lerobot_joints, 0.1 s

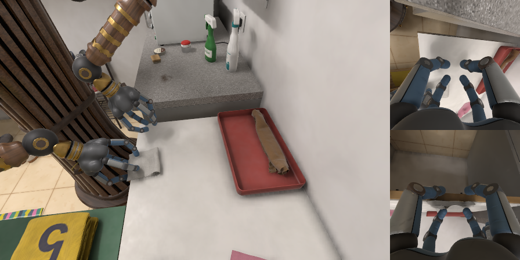R joints 93 68 -142 143 5 -48 1, 443 -187 824, 58 37 -73, 4 88 48, 70, tips 0 -45 179, 45 0 179, 0 45 179, -45 0 179. L joints -2 104 -128 133 61 -80 42, 448 -15 897, 47 17 -87, 11 96 25, 41, tips 0 31 179, 30 0 179, 0 -30 179, -31 0 179. Torso joints 340. Base. Camera 834 -444 1419, -26 62 -74, 94 33 -5
{"right_j1.pos": 93.0, "right_j2.pos": 68.3, "right_j3.pos": -141.8, "right_j4.pos": 143.3, "right_j5.pos": 5.2, "right_j6.pos": -47.5, "right_j7.pos": 0.6, "right_grip.pos": 36, "right_thumb_x.pos": 0.0, "right_thumb_y.pos": -44.6, "right_thumb_z.pos": 179.0, "right_index_x.pos": 44.5, "right_index_y.pos": 0.0, "right_index_z.pos": 179.0, "right_middle_x.pos": 0.0, "right_middle_y.pos": 44.9, "right_middle_z.pos": 179.3, "right_ring_x.pos": -45.0, "right_ring_y.pos": -0.2, "right_ring_z.pos": 179.0, "left_j1.pos": -2.4, "left_j2.pos": 104.4, "left_j3.pos": -128.3, "left_j4.pos": 133.3, "left_j5.pos": 61.2, "left_j6.pos": -80.5, "left_j7.pos": 41.6, "left_grip.pos": 21, "left_thumb_x.pos": 0.0, "left_thumb_y.pos": 30.5, "left_thumb_z.pos": 179.3, "left_index_x.pos": 29.8, "left_index_y.pos": -0.1, "left_index_z.pos": 179.1, "left_middle_x.pos": 0.1, "left_middle_y.pos": -30.4, "left_middle_z.pos": 179.1, "left_ring_x.pos": -30.8, "left_ring_y.pos": 0.0, "left_ring_z.pos": 179.1, "t1.pos": 339.9, "forward.pos": 0.0, "left.pos": 0.0, "turn_left.pos": 0.0}

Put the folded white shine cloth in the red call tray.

{"right_j1.pos": 93.1, "right_j2.pos": 68.0, "right_j3.pos": -142.2, "right_j4.pos": 142.7, "right_j5.pos": 4.8, "right_j6.pos": -47.1, "right_j7.pos": 0.6, "right_grip.pos": 36, "right_thumb_x.pos": 0.0, "right_thumb_y.pos": -44.6, "right_thumb_z.pos": 179.0, "right_index_x.pos": 45.0, "right_index_y.pos": 0.0, "right_index_z.pos": 179.0, "right_middle_x.pos": 0.0, "right_middle_y.pos": 44.8, "right_middle_z.pos": 179.4, "right_ring_x.pos": -44.8, "right_ring_y.pos": -0.1, "right_ring_z.pos": 179.0, "left_j1.pos": -2.4, "left_j2.pos": 104.4, "left_j3.pos": -128.4, "left_j4.pos": 133.3, "left_j5.pos": 61.1, "left_j6.pos": -80.5, "left_j7.pos": 41.6, "left_grip.pos": 21, "left_thumb_x.pos": 0.0, "left_thumb_y.pos": 31.2, "left_thumb_z.pos": 179.5, "left_index_x.pos": 30.1, "left_index_y.pos": -0.1, "left_index_z.pos": 179.2, "left_middle_x.pos": 0.1, "left_middle_y.pos": -29.8, "left_middle_z.pos": 179.3, "left_ring_x.pos": -30.5, "left_ring_y.pos": 0.0, "left_ring_z.pos": 179.0, "t1.pos": 339.9, "forward.pos": 0.0, "left.pos": 0.0, "turn_left.pos": 0.0}
